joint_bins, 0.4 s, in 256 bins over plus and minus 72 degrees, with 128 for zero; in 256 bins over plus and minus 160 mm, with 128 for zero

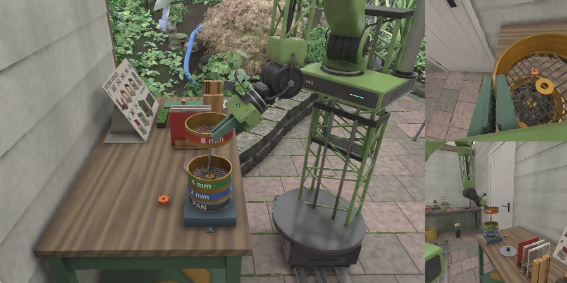R joints -13 42 129 -139 47 -6, 831 62 1079, 73 -32 -60, -41 -91 0, 5. Torso joints 816. Base. Camera 1316 622 1499, -57 -65 -50, -75 66 0

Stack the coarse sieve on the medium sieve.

128 130 128 126 130 130 0 128 128 128 128
